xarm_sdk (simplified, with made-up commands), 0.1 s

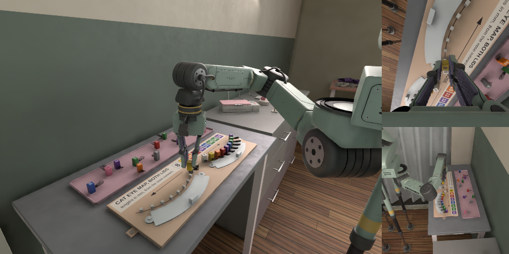R 566 91 67, 0 0 -100, 90 44 0, 14. Base. Camera 244 509 391, 56 -74 -38, -79 -61 1
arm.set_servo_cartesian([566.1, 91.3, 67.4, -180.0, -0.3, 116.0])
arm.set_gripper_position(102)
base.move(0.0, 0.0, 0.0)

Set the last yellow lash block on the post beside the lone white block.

arm.set_servo_cartesian([565.0, 89.3, 56.4, -179.8, -0.4, 116.8])
arm.set_gripper_position(56)
